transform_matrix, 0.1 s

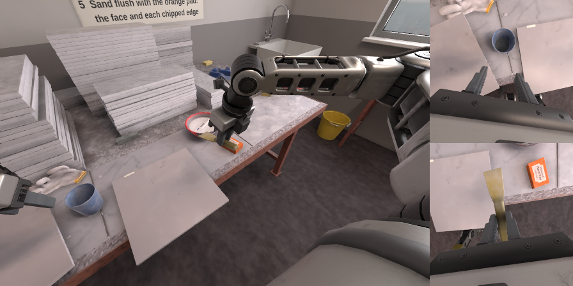R 424 -227 1000, 25 7 -97, 26 -97 0, 19. L 426 227 1001, 33 -9 -94, -26 -97 0, 55. Base. Head -27 43. Camera 113 -39 1323, 65 -33 -68, -46 -89 0
right matrix: 0.932 0.261 0.251 0.424 0.252 -0.965 0.067 -0.227 0.260 0.001 -0.966 1.000; gripper: 0.019
left matrix: 0.907 -0.256 0.333 0.426 -0.242 -0.967 -0.085 0.227 0.344 -0.003 -0.939 1.001; gripper: 0.055
base: 0.000 0.000 0.000
head: -0.473 0.753

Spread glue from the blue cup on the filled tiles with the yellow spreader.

right matrix: 0.932 0.261 0.250 0.425 0.252 -0.965 0.066 -0.225 0.259 0.001 -0.966 1.000; gripper: 0.000
left matrix: 0.908 -0.257 0.332 0.426 -0.242 -0.966 -0.086 0.228 0.343 -0.002 -0.939 1.000
base: 0.052 0.001 0.068
